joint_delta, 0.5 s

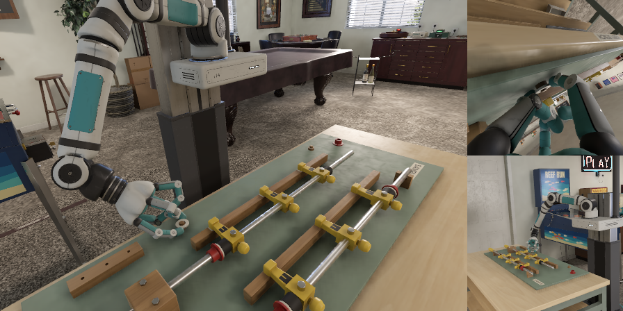R joints 67 72 76 48 71 -149, 419 -399 34, 50 60 -62, 40 47 78, 39, tips 0 28 99, 23 -7 148, 16 22 109, -16 22 108, -22 -7 149. Torso joints 771. Base. Camera 865 -600 452, -67 58 -47, 67 74 -6

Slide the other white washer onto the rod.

R500501500500500500499t500500500i490501501m500500500r500500500l510501500 B500500500
